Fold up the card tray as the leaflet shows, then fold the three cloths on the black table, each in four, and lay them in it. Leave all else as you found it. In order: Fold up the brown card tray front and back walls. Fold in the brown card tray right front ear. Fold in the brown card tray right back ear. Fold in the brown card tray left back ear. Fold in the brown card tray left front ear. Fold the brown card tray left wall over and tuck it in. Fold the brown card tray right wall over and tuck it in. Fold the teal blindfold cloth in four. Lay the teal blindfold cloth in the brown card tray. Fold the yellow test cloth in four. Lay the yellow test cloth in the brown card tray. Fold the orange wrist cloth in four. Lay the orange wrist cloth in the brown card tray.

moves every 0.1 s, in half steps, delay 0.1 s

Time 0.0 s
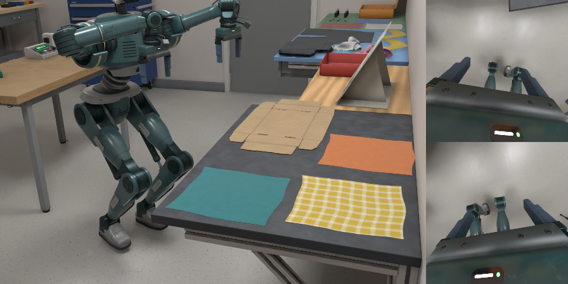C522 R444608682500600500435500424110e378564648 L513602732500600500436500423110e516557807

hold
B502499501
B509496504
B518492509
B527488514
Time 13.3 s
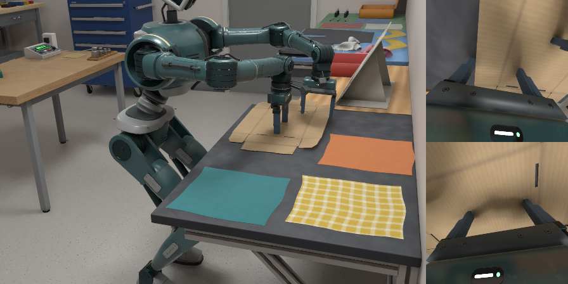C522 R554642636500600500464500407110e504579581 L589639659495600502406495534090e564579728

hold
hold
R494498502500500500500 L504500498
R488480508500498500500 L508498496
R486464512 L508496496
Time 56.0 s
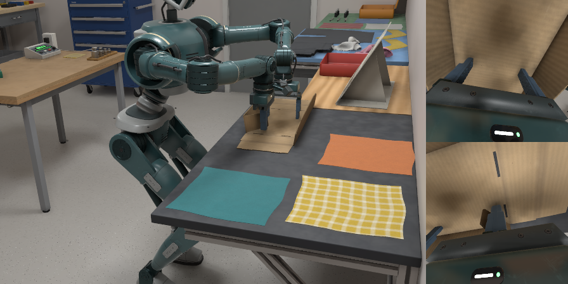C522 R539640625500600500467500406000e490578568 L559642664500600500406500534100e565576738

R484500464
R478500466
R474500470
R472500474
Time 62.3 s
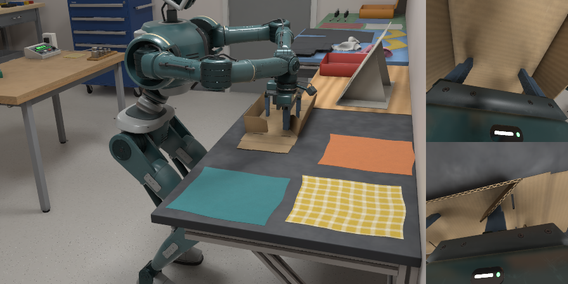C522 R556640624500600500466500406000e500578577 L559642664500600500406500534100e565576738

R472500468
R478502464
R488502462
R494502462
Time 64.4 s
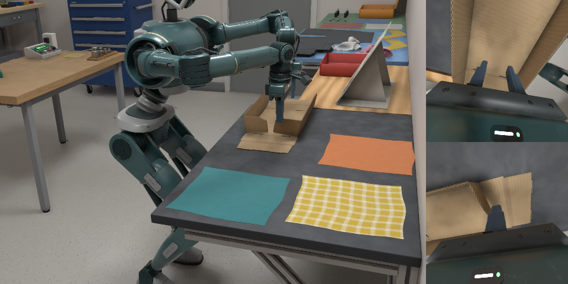C522 R549625607500600500466500406000e486572566 L563624669500600500402500522041e564568744

R500474536 L534496520500468500500
R501490554500500500535 L534498522500466500492e496492518
R503502562 L534498520500466500500
R503502562500500500537e534490528 L536496520500466500491
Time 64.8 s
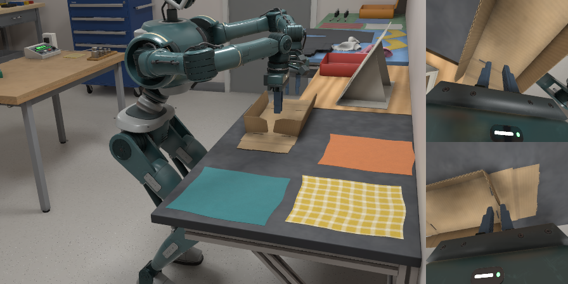C522 R549621616500600500466500406020e490570569 L570623674500600500400500499025e563567748

R503502562 L536496522500468500500
R503500560500500500536 L534496522500468500492
R505500562 L534496522502466500500
R505502558500500500525 L534496520502466500492
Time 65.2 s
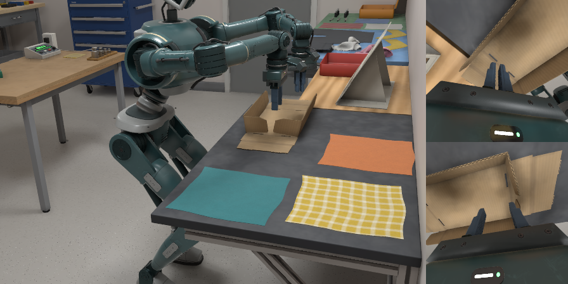C522 R550621629500600500466500406056e497568575 L577622678500600500403500474007e563567752

R502510542 L536496520500468500500
R502518520500500500514 L536498520500468500500
R504522510 L534500516500468500500
R504522510502500500506 L534502510500466500500
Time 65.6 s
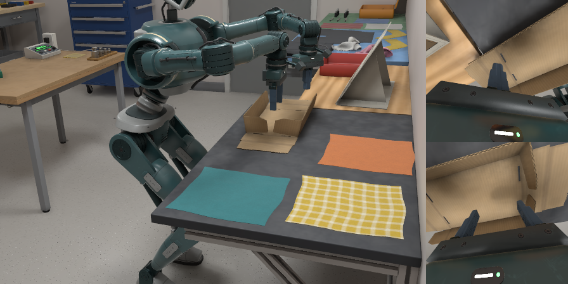C522 R550623637500600499466499406083e502568580 L585621682500600500412500452000e563567754

R504522512 L536504508500466498500e500496496
R504524510 L534504508500468498500e500496496
R504528506 L534502508500468500500e500498496
R502534502 L534504508500468500500
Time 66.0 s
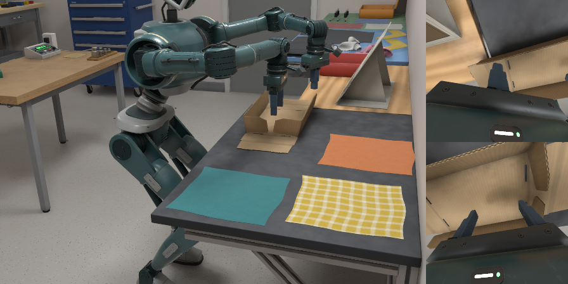C522 R551628639500600500466500406089e504571581 L592622684500600500427500432000e563567754

R500538500 L536504506500468500500
R500538500 L534506506500466500500
R500536500 L520518504500468500500
R500536500 L508534502500468500500
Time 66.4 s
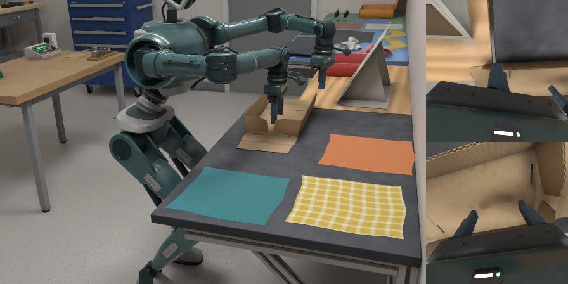C522 R551636639500600500466500406089e504575581 L599623685500600500446500416000e563568752

R500526500 L502542500500468500500
R500518500 L502542498500470500500
R500512500 L502540496500482500500
R500512500 L502538496
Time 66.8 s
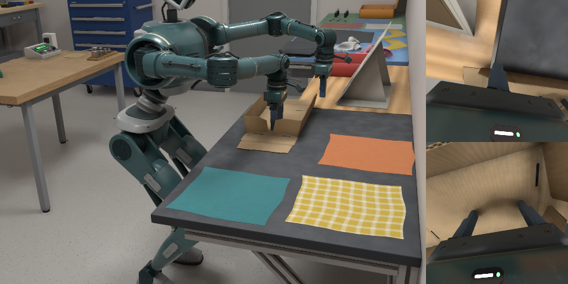C522 R551641639500600500466500406089e504578581 L600631685500600500465500406000e564571751

R500512500 L500538496e502510494
R500512500 L500536496
L502522498
L502510500
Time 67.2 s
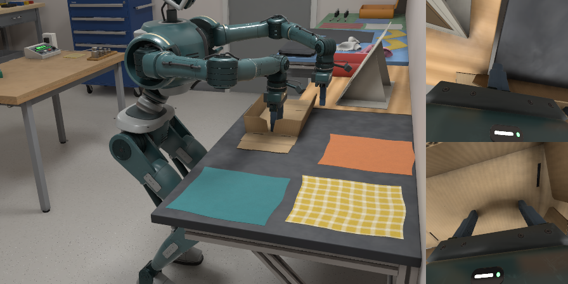C522 R551642639500600500466500406089e504578581 L600639684500600500466500406000e564574750

hold
hold
L486500516
L472500532
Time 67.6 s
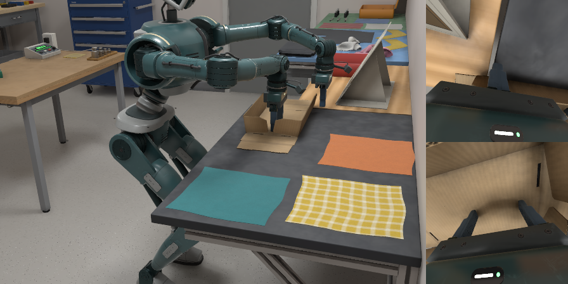C522 R551642639500600500466500406089e505579581 L600639685500600500466500406000e564575750

L468500534
L470500524
L470500518
L470500514
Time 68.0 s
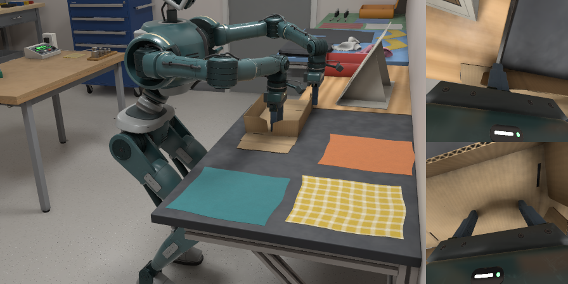C522 R551642639500600500466500406089e504579581 L593639691500600500466500406000e562574758

L470500508
L466500504
L464502500
L462502494e498490504
